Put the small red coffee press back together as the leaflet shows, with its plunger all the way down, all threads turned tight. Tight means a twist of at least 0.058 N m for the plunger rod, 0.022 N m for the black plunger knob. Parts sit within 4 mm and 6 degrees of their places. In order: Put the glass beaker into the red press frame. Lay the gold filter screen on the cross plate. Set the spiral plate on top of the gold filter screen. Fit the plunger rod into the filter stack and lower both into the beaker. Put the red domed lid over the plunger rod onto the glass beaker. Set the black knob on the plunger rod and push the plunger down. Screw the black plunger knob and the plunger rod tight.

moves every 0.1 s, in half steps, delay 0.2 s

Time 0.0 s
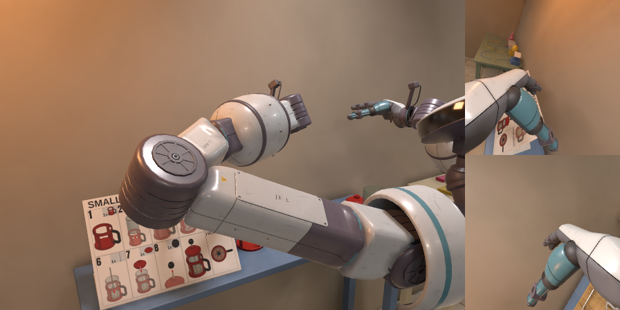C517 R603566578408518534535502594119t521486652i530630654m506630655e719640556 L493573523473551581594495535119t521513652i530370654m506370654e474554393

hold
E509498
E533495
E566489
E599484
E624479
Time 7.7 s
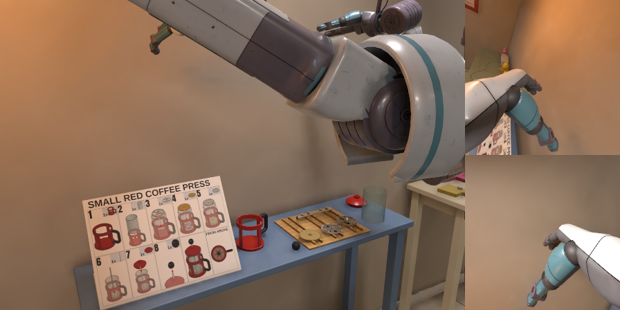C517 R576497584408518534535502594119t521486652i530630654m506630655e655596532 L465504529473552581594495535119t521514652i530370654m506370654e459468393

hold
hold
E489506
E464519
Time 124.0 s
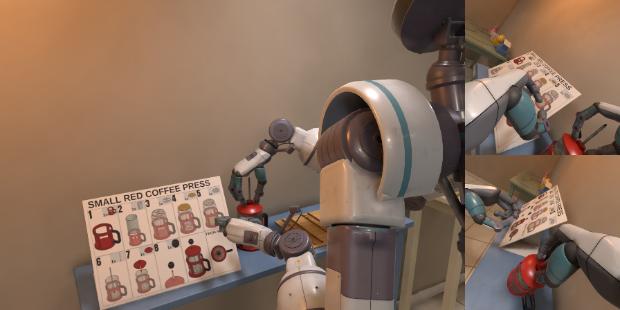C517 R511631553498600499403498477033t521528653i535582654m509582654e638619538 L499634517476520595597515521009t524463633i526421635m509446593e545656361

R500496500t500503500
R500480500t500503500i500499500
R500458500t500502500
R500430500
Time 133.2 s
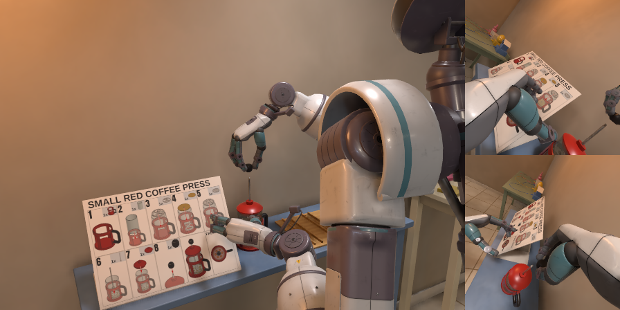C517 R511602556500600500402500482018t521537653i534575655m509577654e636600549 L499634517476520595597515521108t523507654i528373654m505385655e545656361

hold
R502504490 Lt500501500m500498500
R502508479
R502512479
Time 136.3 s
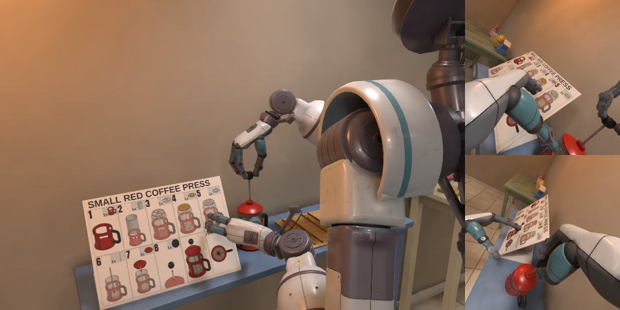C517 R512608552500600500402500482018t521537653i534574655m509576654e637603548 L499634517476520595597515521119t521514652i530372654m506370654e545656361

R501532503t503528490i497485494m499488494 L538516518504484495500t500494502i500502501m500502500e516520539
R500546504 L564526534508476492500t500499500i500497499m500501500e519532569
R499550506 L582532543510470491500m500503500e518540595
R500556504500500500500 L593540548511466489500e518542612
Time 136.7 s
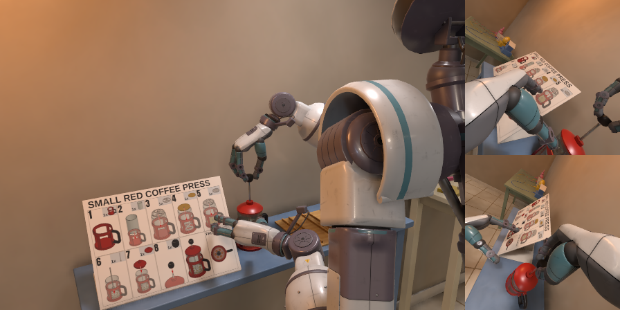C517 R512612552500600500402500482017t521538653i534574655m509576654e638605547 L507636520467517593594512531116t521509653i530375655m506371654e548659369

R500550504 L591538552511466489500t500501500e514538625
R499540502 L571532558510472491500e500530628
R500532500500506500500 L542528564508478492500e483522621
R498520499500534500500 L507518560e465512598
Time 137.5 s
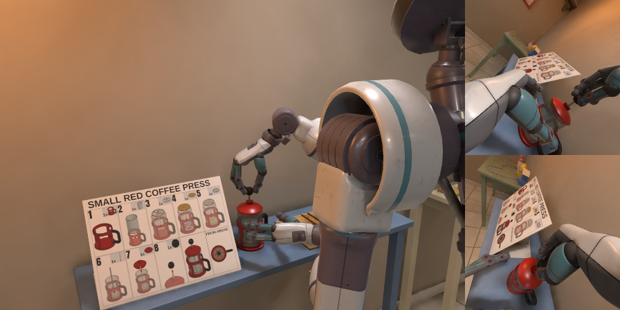C517 R512622553500600499402500520017t521537653i534574655m509576654e641614543 L522647541443512581582500558118t521511653i530373654m506373654e545669409

R498508499502584501500 L471506542
R497506501501584498500e452514480 L473506538
R498506499501580498500e459478504 L479506530
R498506499503552499500e478466517 L486504518
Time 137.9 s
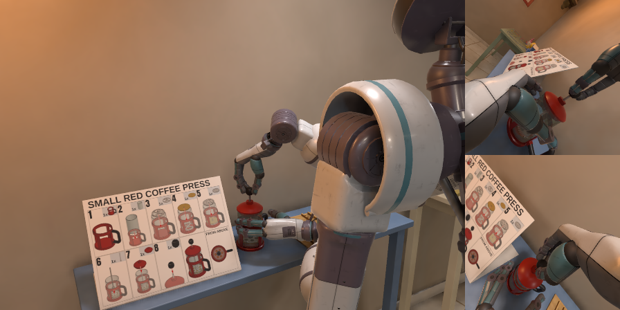C517 R512622553499600499431500572017t521537653i534574655m509576653e634618538 L516648550443512581582500558118t521511653i530373654m506373654e543669416

hold
hold
hold
hold
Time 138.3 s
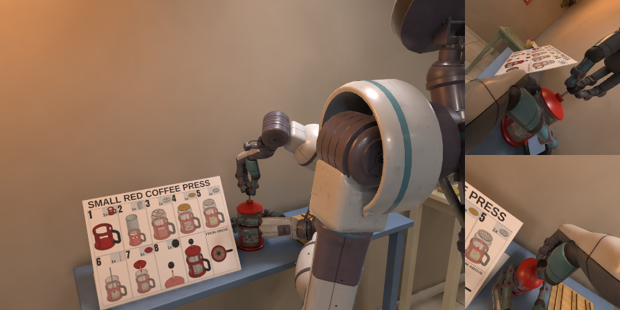C517 R512622553499600500449499586017t521537653i534574655m509576653e632614540 L515649552443512581582500557118t521511653i530373654m506373654e542668418

R499502502t502517495i498491497m500493497 Lt500497500i500504500m500503500
R501500503500500500500t500503500i500498500m500499500 Lt500494500i500507500m500506500
R501498503t500499500i500501500m500501500 Lt500491500i500510500m500509500
R500498500 Lt500490500i500510500m500511500
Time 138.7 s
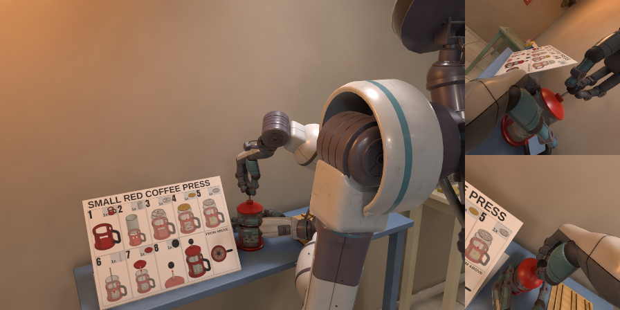C517 R512622553499600501449499586018t521537653i534574655m509577654e632614541 L514649552443513581582500557111t522508653i530377655m506376654e542669418

Rt500500499i500501499m500501499 Lt500490500i500510500m500511500
R500498500500492500500i500501500m500501500 Lt500489500i500510500m499500500
R500500500497452497500t500497500i500504500m500504500 Lt500489500i500511500m500497500
R502502501494410493500t500494500i500510500m500508500 Lt500488500i500511500
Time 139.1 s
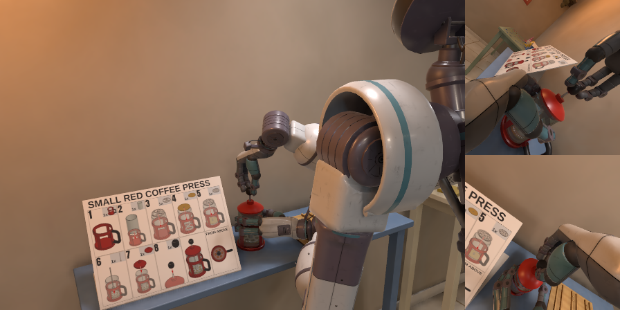C517 R512622553499600500447499585022t521535653i534576655m509578653e632613541 L514649552443513581582500558087t522495653i530390654m506386654e542669418

R503502503493394491500m500508500 Lt500497500i500502500m500504500
R501500503492394492500t501498500i499505500m500504501 Lt501490500i500506500m500507500
R497498501494396493500t501501500m500500501 Lt501484500i500511500m500509500
R496500500497398492500 Lt501483500i500513500
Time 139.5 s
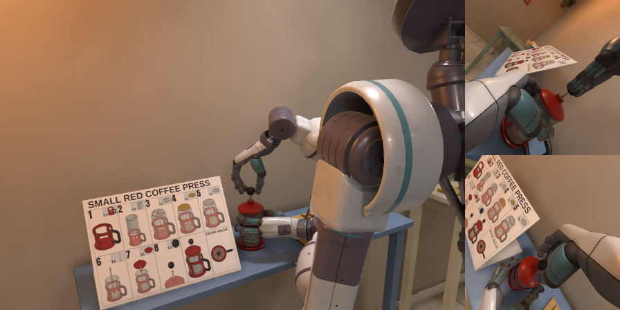C517 R512622553507600499405507531036t521529653i534585655m509586654e640607546 L515649552443513581582500557084t521492653i530392654m506385654e542668418

R496500498499398493500 L500500500t501482500i500515500m500507500
R497500497499398491500
R499500497501396492500 Lt501482499
R497498497503392493500
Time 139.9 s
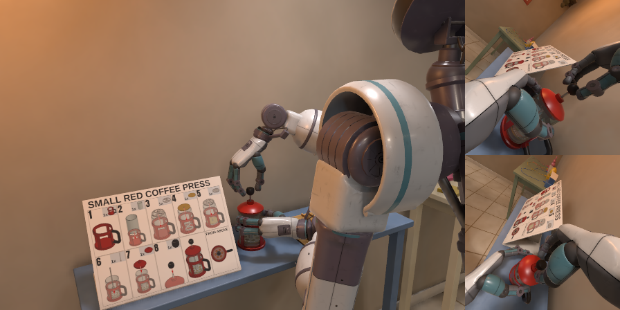C517 R512623553512599507410514459034t521531653i533584655m509585655e634598549 L515649552443513581582500558081t522491653i530392655m506388655e543669418

R500500496508390492500
R501500494509388493500e437412510
R501498494510386496500e452364525
R503496497510386498500e459338524
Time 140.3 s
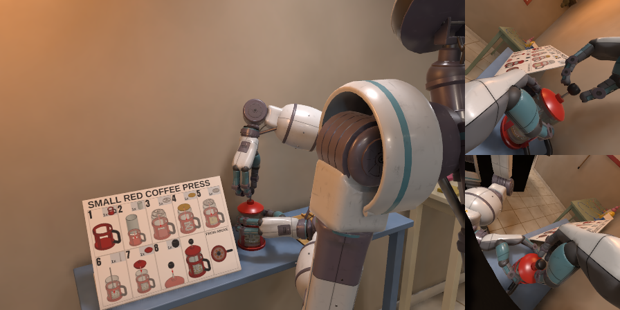C517 R512623553506598520467521408034t521531653i533584655m509585655e620586550 L514649552443513581582500558081t522491653i530392655m506388655e543669418

R509500499512384498500t500501500i500498500m500499500e460376507
R508500501511384500500i500499500e469430496
R508502501509382504500t500506499i500497499m500497499e477464497
R507502503508382506500t500502500i500497500m500497500e495472502
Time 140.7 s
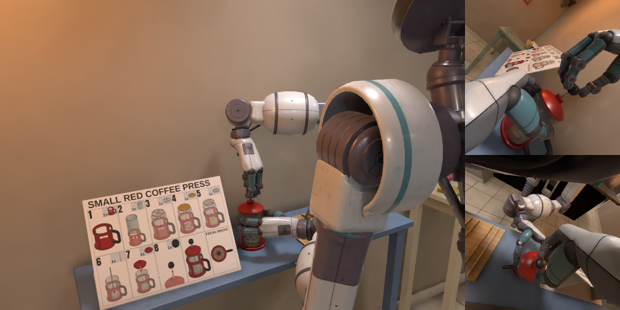C517 R512622553485596525545529416032t521531653i533583655m509584655e613561553 L514649552443512581582499558081t521491653i530393655m506388655e543668418

R507498505508388506500t500503500i500495500m500495500e508472506
R504500502505426504500t500502500i500501500e507482505
R500500500502470501500t500503501m500495500
Rm500495500
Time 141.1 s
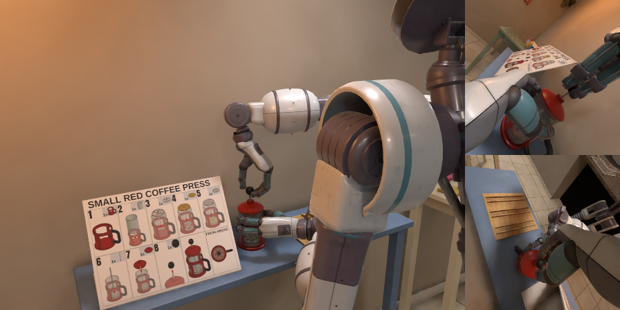C517 R513622553467594511589535469025t522535653i533581655m509580654e614556554 L515649552443513581582500557081t522491653i530393655m506388655e542669418

Rt500503500m500495500
Rt500505500m500501500
Rt500503499m500498499
Rt500509498i500496500m500495498
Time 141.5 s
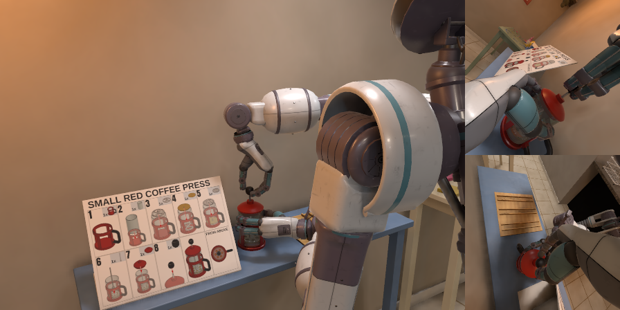C517 R512622553467594510589535472022t522537653i533583654m509577655e614556554 L514649552443513581582500557081t522491653i530393655m506388655e542669418

Rt501512497i500494499m500492497
hold
Ri499494498m500492497
Rt500511497
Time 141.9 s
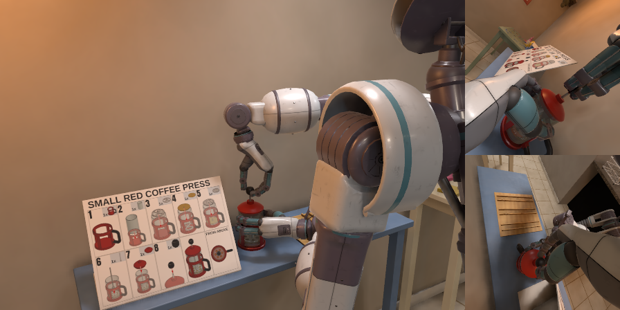C517 R512622553467594511589534471019t522540653i534582655m509576654e614556554 L514649552443513581582500557081t522491653i530393655m506388655e542669418

R500502500500504500500t500513496i499493498
R497504501500544500500t501517495i499492498m499491497
R494508499500592500500e495524496
R491508501500616500500t501519494i499490498m499490496e501526498
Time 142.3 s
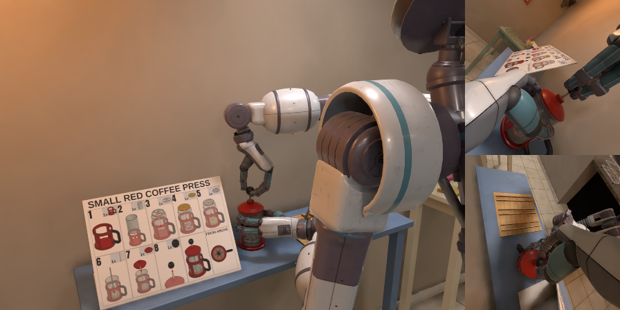C517 R512622553469594515585535461018t522540653i534582654m509575654e614557554 L514649552443513581582500557081t522491653i530393655m506388655e542669418

R492508503498622499500t501522492i498489497m500489495e508526501
R491508505497622501500t502524491i498488496m500488495e517524505
R492508508499622502500e527518509
R493508510499620502500e537514511
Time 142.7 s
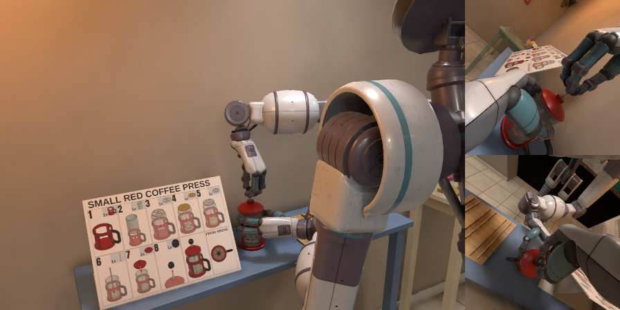C517 R512623554491594534525535410017t522541653i534582654m509574654e615562554 L514649552443513581582499557081t522491653i530393655m506388655e542669418

R495506511499618502500i498487497e542512514
R497506512499614502500e546506515
R500506511499610502500e548502516
R502506512499604502500e546496515
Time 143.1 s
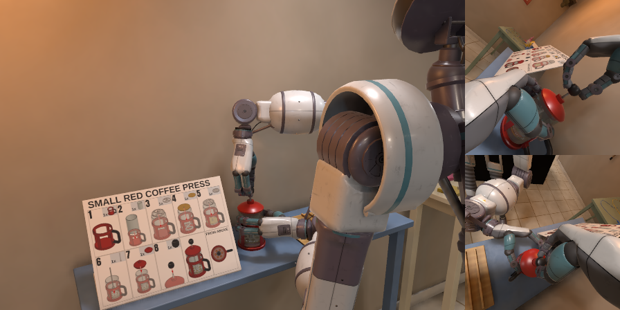C517 R512623555520594529448535422017t523541653i534582654m509574654e622563556 L514649552443513581582500557081t522492653i530393655m506388655e542669418

R502506510499600502500e545492512
R504506510501598503500e541488511
R504506510501598503500e535488510
R505506509501598503500e529502508
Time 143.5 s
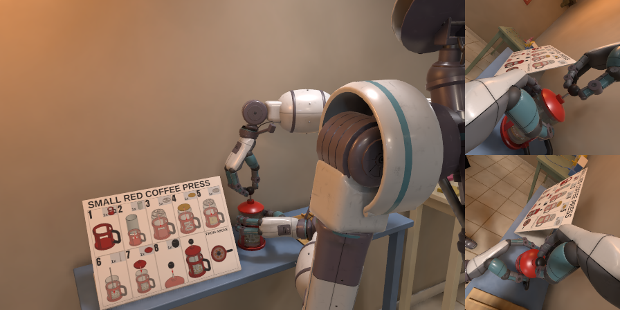C517 R512623555534594508409535478017t523540653i534582654m509574654e630561559 L514649552443513581582500557081t522492653i530393655m506388655e542668418

R506506507502598501500e522506505
R508506506502598501500e516500503
R508506506502598501500t500524492m499491496e508494501
R507506503500600500500e500494500
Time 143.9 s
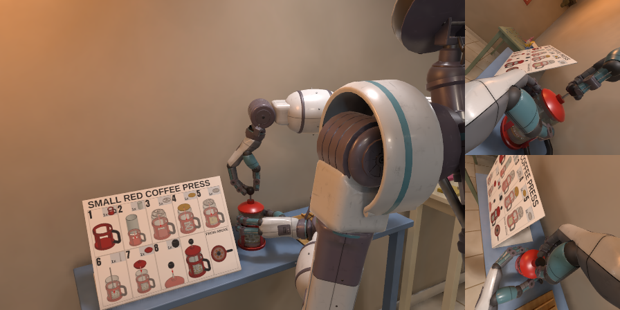C517 R513623555530594484417534543017t523540653i534581654m509573654e634560560 L514649552443513581582500557081t522492653i530393655m506388655e542669418

R508506501500602500500e487498499
R506506501501604498500e482502497
R507506499501608498500
R508506497501612498500e467512490
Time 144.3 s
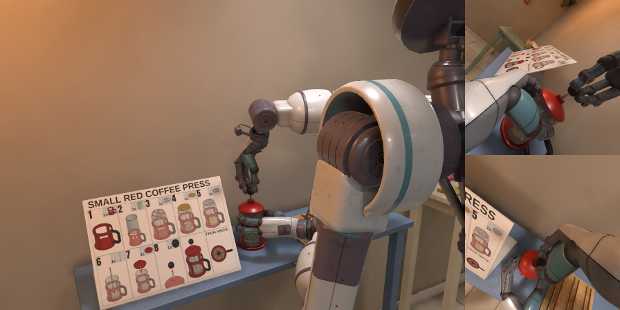C517 R514623555511594467467535588017t522540653i534581654m508573654e633560560 L515649552443513581582500557081t522492653i530393655m506388655e542669418

R507506494502614496500
R504506495502598496500t500515496i499493498m500494498e460514487
R498502499502554496500t500503500i500499500m500499500e473496493
R496498505t500499500i500501500m500501500
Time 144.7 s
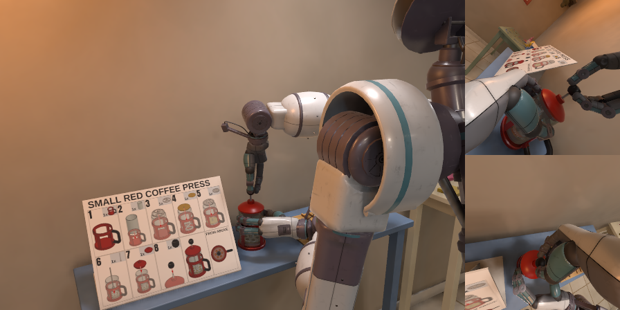C517 R514623554484594469539535585017t522540653i533581654m508573654e626563557 L515649552443513581582500557081t522492653i530393655m506388655e543669418

R495498507501502498500
R495500507501484498500i500501500m500501500e499486502
R493502506500438500500t501500499i500502500m500501500e517478507
R492500503500400500500t501498499i500505500m500505500e530478511
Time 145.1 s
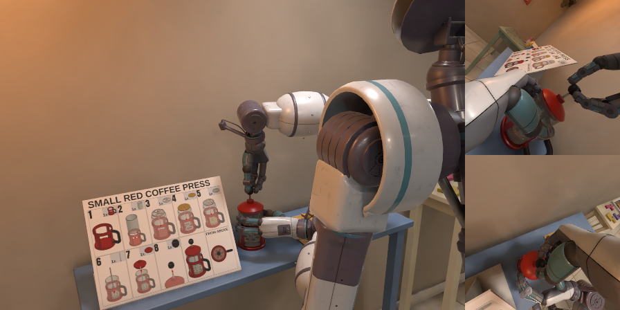C517 R513622555484594470542534584021t521536653i534582654m508575654e625561557 L514649552443513581582500558081t522492653i530393655m506388655e542669418

R493500501502388501500t501495499i500505500m500511500
R494502499502388501500t501494500i500503500m501512500e531492509
R494500499500390500500m501507500
R494498498499392502500t500499500i500499500m501501500e522498505
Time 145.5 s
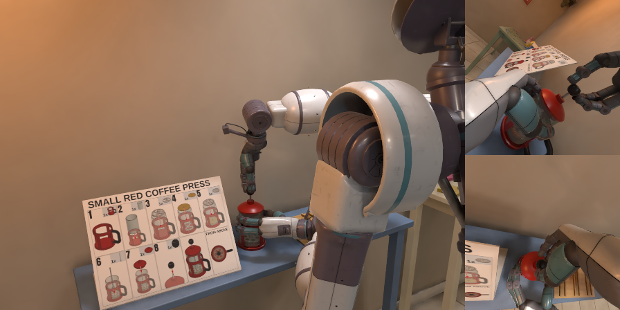C517 R513623555510594468474534590033t522532652i534587654m508584654e630558559 L514649552443513581582500557081t522492653i530393655m506388655e542669418

R496500494499394502500t499501500i500498500
R498498495501398503500
R498500495499402502500e503512499
R498502495499402502500
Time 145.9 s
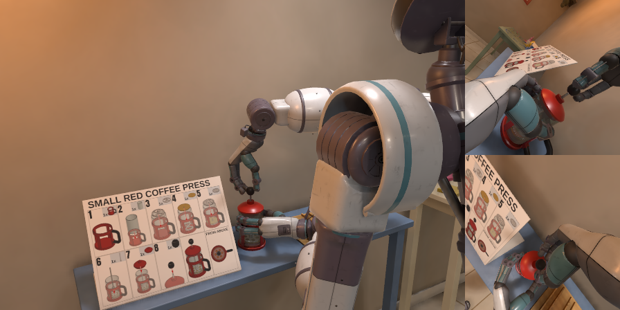C517 R512622555530594484419534547034t522531653i534585654m509585654e633558560 L515649552443513581582500557081t522492653i530393655m506388655e542669418

R498500495499402502500
R501502494500402500500e481516494
R502500494500402500500
R503500493500402500500
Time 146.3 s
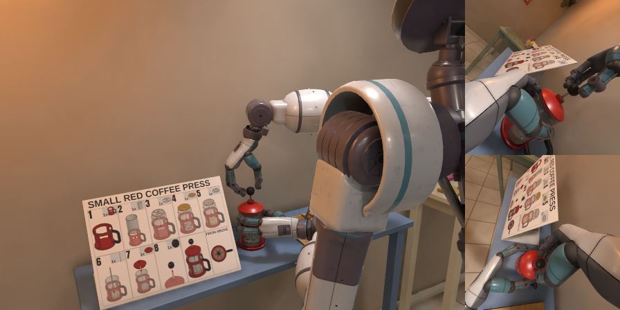C517 R512622555533594508408534482033t521531653i534585654m509585654e631561559 L515649552443513581582500557081t522492653i530393655m506388655e543668418

R503502493499400497500e465508490
R504500495501396498500e461500490
R506498496501392498500
R508500497501390498500e462490488
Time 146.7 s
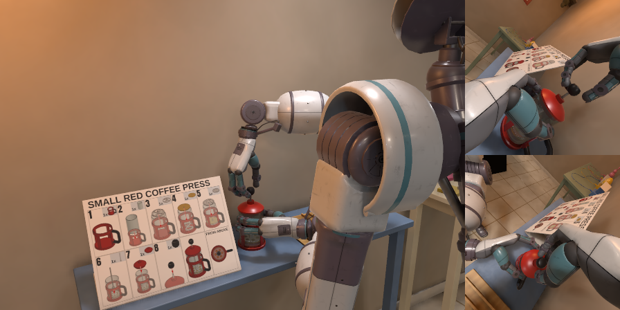C517 R513623554519594528444534424033t521531653i534585654m509585654e624563557 L515649552443513581582500558081t522492653i530393655m506388655e543669418

R507500499501388498500e459474489
R506498501501386498500t500499500m500501500
R508500501502384496500t500502500i500498500m500498500e469482491
R507500503503380497500t501505500i500497500e479478493
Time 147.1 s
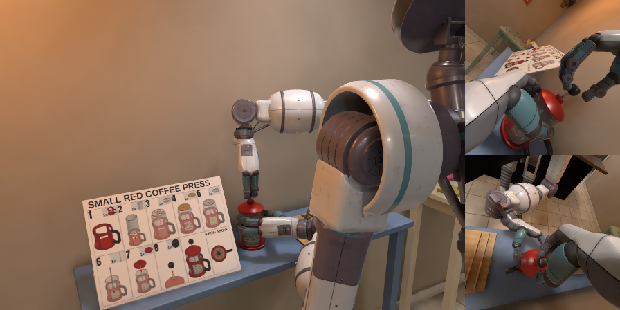C517 R513622554492594534518534408033t521531653i534585654m509585654e618561555 L515649552443513581582499558081t521492653i530393655m506388655e543668418

R507498505503378499500t500500501i500499500m500499500e484472496
R506500507501380498500t500502500i500497500m500497500e492472499
R504500506502410496500t500503500i500496500m500496500
R503500503503458497500i500495500
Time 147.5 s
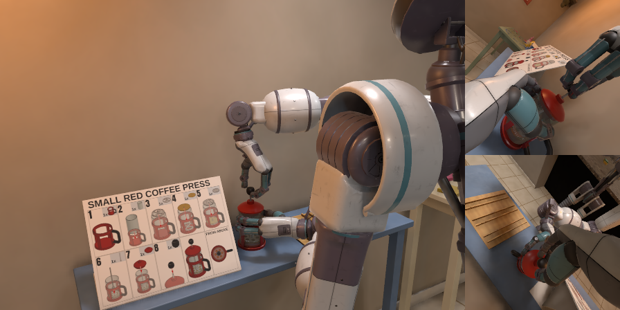C517 R513622554469594516582535455030t522533653i534583654m509584654e615556554 L514649552443513581582499557081t522492653i530393655m506388655e543669418

R502498501503490499500t500504500i500495500m500501500
R500500500t500503500i500495500
Rt500503499i500498499m500498499
R500504500500532500500t501510497i499495498m499493498
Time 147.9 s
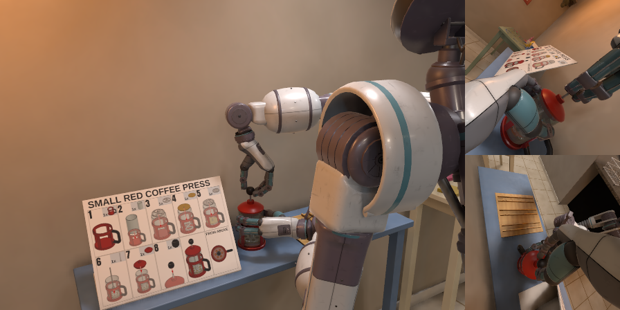C517 R513622554467594510589534472023t522537653i534578655m509582654e615555554 L514649552443513581582500557081t522492653i530393655m506388655e542669418

R499508497500578500500t501513496i499494498m499492498e501520498
R498510495500610500500i499494498e503524499
R496508494500622500500t502515496i499493498m500493498e510524502
R495508496498622499500t502517495i499492498m500492498e517524505
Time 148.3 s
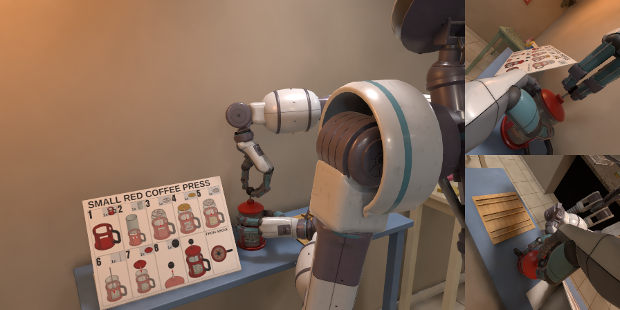C517 R513623554475594525567535434019t521539652i534577654m509580653e615558554 L514649552443513581582499557081t521492653i530393655m506388655e542668418

R492506499497620501500t503520494i498491497m500491497e525520508
R491506501499616502500t503523493i498490497m500490497e531516509
R492506503499614502500m499489496e537510511
R492506503499610502500i498489497
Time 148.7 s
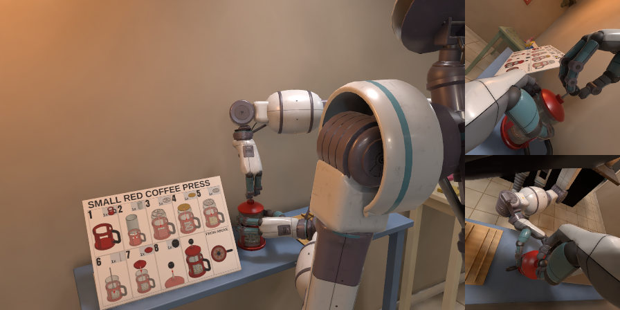C517 R513623553503594535492535407018t522539652i533576654m509579653e619561555 L514649552443513581582500557081t522492653i530393655m506388655e542669418

R494508504499608502500t503523492e540502513
R495506507499606502500e540494513
R494506508499604502500e538490512
R496506509499600502500e535488510
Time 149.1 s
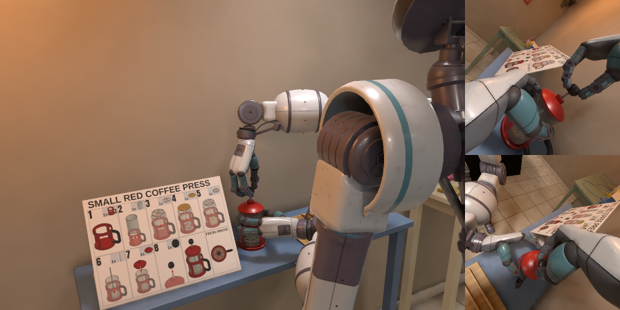C517 R513623553527594522428535440018t522539652i533576654m508579654e626560558 L514649552443513581582500557081t522492653i530393655m506388655e542668418

R497506507501598503500e531484509
R498506510501598503500e525492506
R501508509501598503500e517502505
R501508509502598501500e514500504 Lt502480499i499513499m501505499
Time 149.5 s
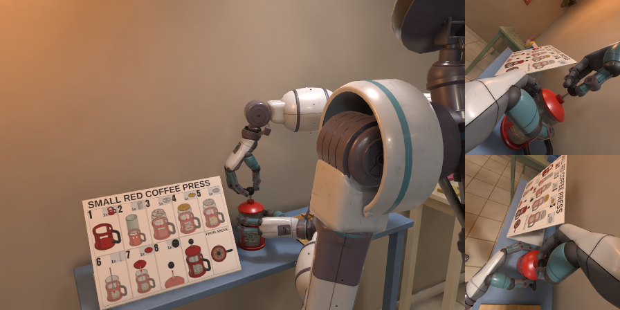C517 R512623553535594499406535503018t522539652i533576654m508579654e631557559 L514649552443513581582500557081t522492653i530393655m506388655e542668418

R502506510502598501500e506494502
R502506510502598501500e500492500
R505506509500600500500e492494499
R506506507500602500500e486496496
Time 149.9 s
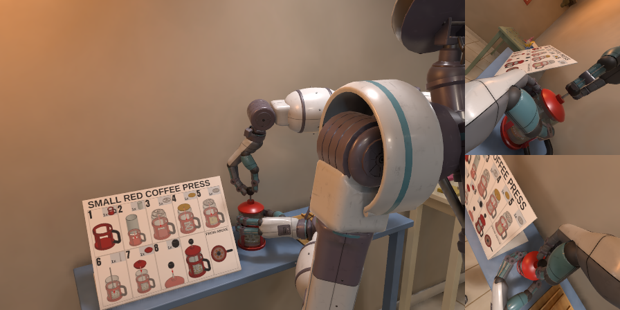C517 R512623554525594476431534564018t522539652i533576654m508578653e633556560 L514649552443513581582500557081t522492653i529393654m506388654e542669418

R507508505501606498500e478502495
R507506503501610498500e471506492
R508506501501612498500t502523492e465512490
R508506501502612496500t501520494i499491497m500492497e462518488
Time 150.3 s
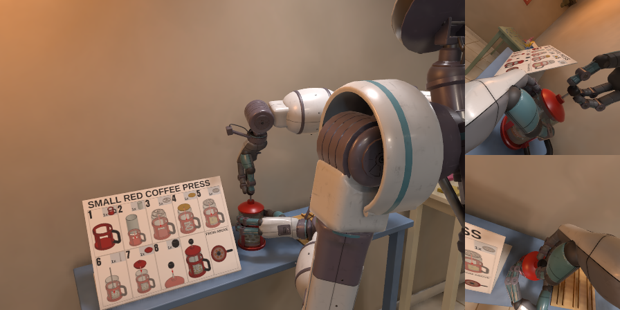C517 R512623554500594465495535594018t522539652i533576654m508578653e629557559 L515649552443513581582500557081t522492653i529393654m506388654e542669418

R506504501502578496500t500509498i500496499m500497499e473514491
R503500499502532496500t501500500i500501500m500499500
R503498499501506498500t501499500m500501500
R503498499501498498500i499501500
